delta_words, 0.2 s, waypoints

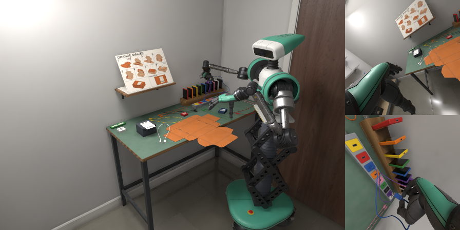R 336 676 2190, 69 70 19, -51 29 81, 1, tips 17 35 107, 18 57 108, 7 44 65, -10 43 58, -21 41 52. L 242 551 1219, -23 96 15, 82 27 -51, 96, tips 15 12 123, 21 -106 124, 4 -106 125, -13 -107 122, -28 -104 102. Base. Camera 1763, -2 42 91, 100 4 0

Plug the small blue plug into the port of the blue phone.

R down 3 away 4 tipaway 0 close 1t500504499i501496498m500500500r499500500l500501499 L up 2 away 6 tipaway 0 B503465499
